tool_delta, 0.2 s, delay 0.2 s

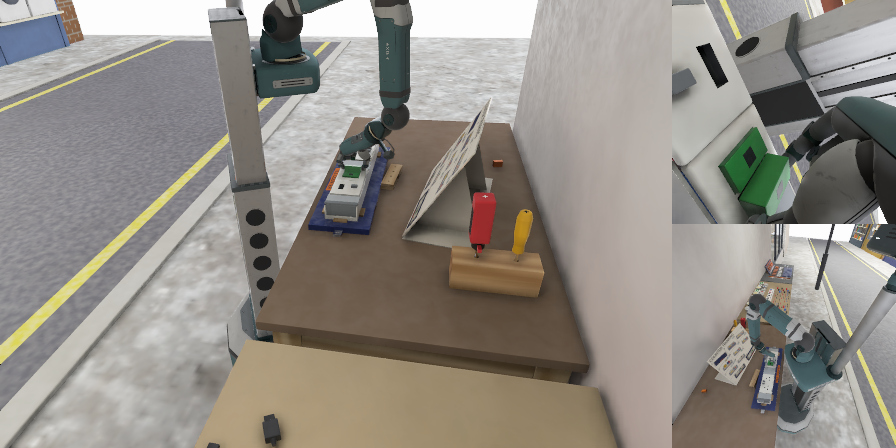R 35 600 1255, 1 90 43, -99 -4 12, 30, tips 15 15 124, 15 77 125, 6 44 68. Base. Camera 688, -2 54 84, 100 3 0

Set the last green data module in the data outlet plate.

R497499501500500499485t499504499i500495499m500500500 B500500500
